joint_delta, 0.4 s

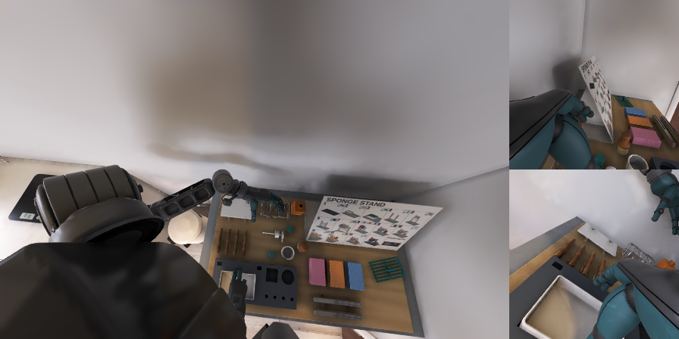R joints 1 45 -103 121 -47 -59 72, 35 -37 67, 2 3 -100, 72 70 4, 96, tips 15 -12 123, 24 107 124, 6 106 125, -10 40 66. L joints -34 15 -3 128 62 -56 -13, 297 87 211, -15 -67 -73, -92 36 -15, 96, tips 15 12 123, 21 -106 124, 4 -106 125, -13 -107 122. Torso joints 707. Base. Camera 197 45 887, 25 30 -92, 77 -64 0

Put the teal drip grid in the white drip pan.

R595593522571617637465482t500512502i499483502m500487500r500500500 L501500500500499500500500 B500500500
